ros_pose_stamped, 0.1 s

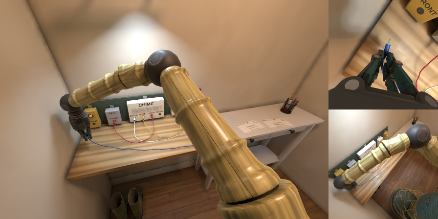R 765 275 91, 8 3 -100, 36 -93 0, 11. Camera 136 -22 638, 80 -21 -57, -25 -97 0
pose: {position: {x: 0.7648, y: 0.2752, z: 0.0914}, orientation: {x: -0.982, y: -0.185, z: -0.040, w: 0.007}}
gripper: {position: 0.0105}

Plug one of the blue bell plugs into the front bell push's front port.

pose: {position: {x: 0.8024, y: 0.2757, z: 0.0861}, orientation: {x: -0.998, y: -0.050, z: -0.040, w: 0.001}}
gripper: {position: 0.0001}
